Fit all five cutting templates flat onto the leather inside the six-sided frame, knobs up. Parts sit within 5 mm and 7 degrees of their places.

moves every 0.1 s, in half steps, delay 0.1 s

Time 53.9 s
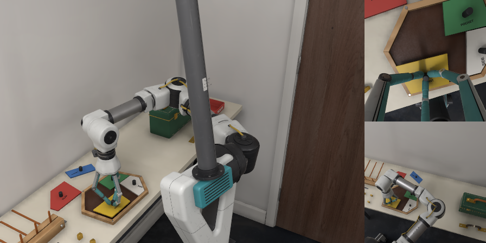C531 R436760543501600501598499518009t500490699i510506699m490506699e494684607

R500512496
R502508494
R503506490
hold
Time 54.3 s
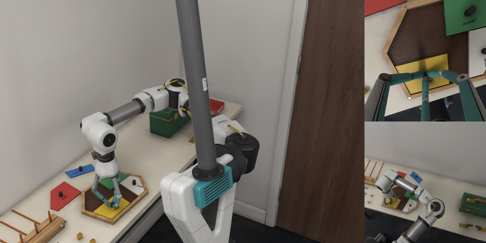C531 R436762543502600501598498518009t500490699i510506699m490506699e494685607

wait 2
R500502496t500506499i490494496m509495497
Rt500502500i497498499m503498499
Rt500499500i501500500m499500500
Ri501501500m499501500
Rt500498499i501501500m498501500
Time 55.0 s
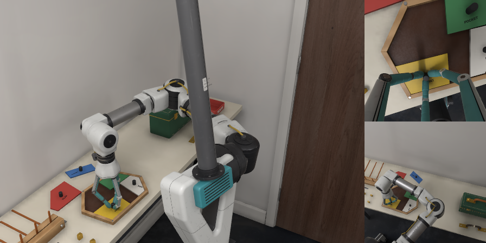C531 R436763542502600502598498518010t500490699i511506700m490506699e493685607

R500498498t500497500i501501500m498501500
R500484498t500494500i505503500m495503500
R494468500500502500500t500493501i506504500m494503500
R472452508500516502500t500494501i505503500
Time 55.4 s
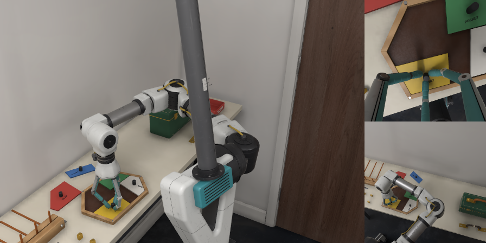C531 R436763542502600501598498518017t500486699i514508700m487508699e493685607

R445448518500530506500i502501500
R412460530499548508500
R388476538497562510500t500499500i499499500
R375490545495570512500
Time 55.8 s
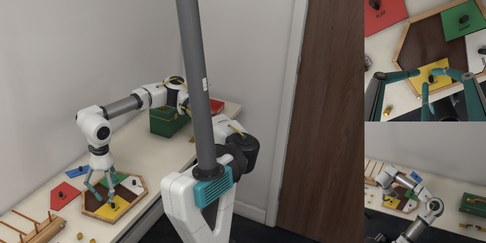C531 R428756545500600501600500504028t500480700i518511700m483510699e492682605

R369496547493574513500
R369498547493572513500
R373498545493570511500
R385500540493564511500
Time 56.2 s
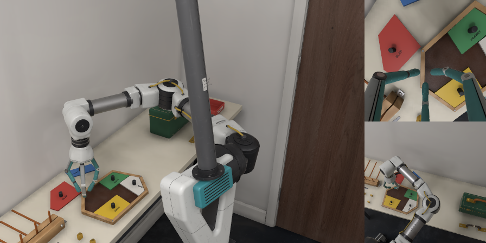C531 R407754552494600498593505464028t500480700i517510700m483510699e486683601

R400504535493556509500
R426510527495542508500
R447516518496530506500
R470514508498518504500
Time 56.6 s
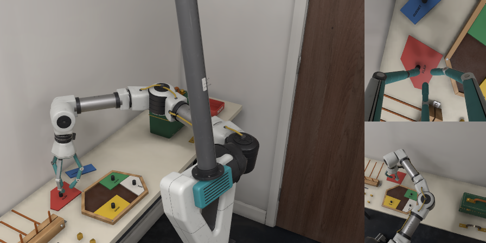C531 R391755558490599497578506438028t500480700i517510700m483510699e479685596

R486508503
hold
hold
hold
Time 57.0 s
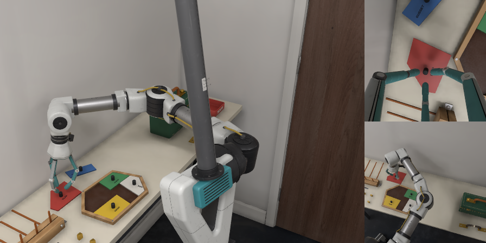C531 R385757560487599497571507430028t500480700i517510700m483510699e478686595

R500508496
R498520496500500502500t500502500i499500500m501499501
R498530496t500505499i494497498m504497499
R498532498t500503500i498499500m501499500
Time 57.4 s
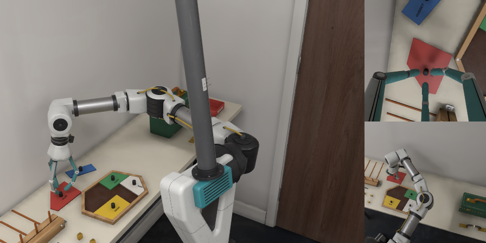C531 R385759560487599497571507430026t500481700i517510700m483510700e478687595

R498528498t500505500i496498500m504497500
R498522498t500504500i498499501
Rt500505500i496498500m504498500
Rt500505500i496497500m504498500
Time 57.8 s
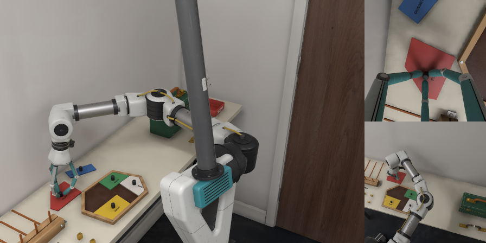C531 R385764560486599497571507430015t500487699i512507699m487507699e478690595

Rt500505500i496497500m504498500
Rt500500499i501500500m504498500
Rt500504498i496497498m504498498
R502498496t500509496i489493495m510494495
R502486498t500511497i486492495m511494495
R506472496
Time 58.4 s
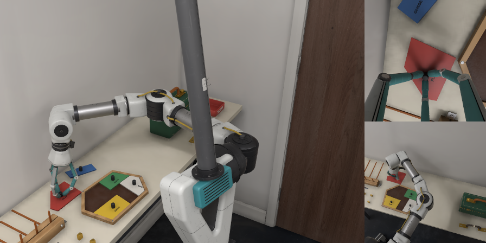C531 R385765560486599497571507430010t500489699i511506699m490506699e478690595

R520454495t500509497m511494496
R541446491500502500500e530466522
R573450489500504500500t500509497i487491494m512493495
R601464485500506500500t500511496i484491493m513491494
